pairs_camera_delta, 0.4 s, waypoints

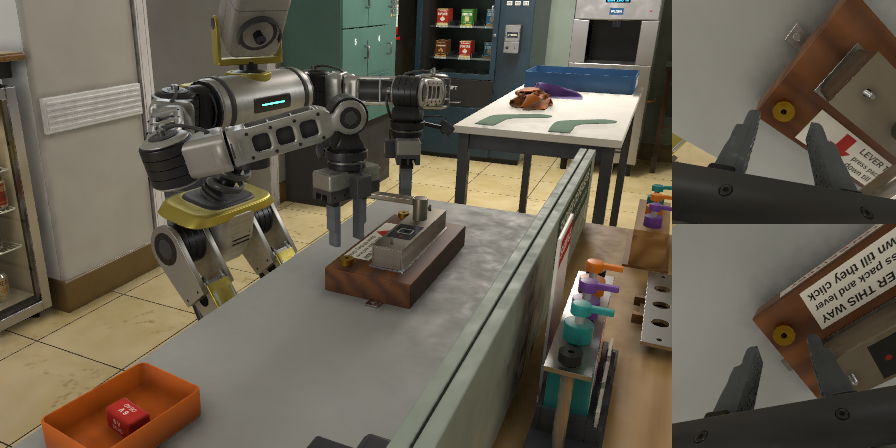R 19 20 1091, 1 94 34, 75 -23 62, 44. L 144 -65 1322, 0 94 34, -3 34 -94, 45. Base. Camera 493, 0 -94 -34

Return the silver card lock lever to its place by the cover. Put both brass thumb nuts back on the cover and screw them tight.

R: position x=+0 y=+14 z=+5 rotation rx=+0.0 ry=-4.4 rz=-0.7 grip=-6 | L: position x=+1 y=+7 z=+3 rotation rx=+0.4 ry=-5.6 rz=-1.8 grip=-7 | base forward=+0 left=+0 turn_left=+0.0
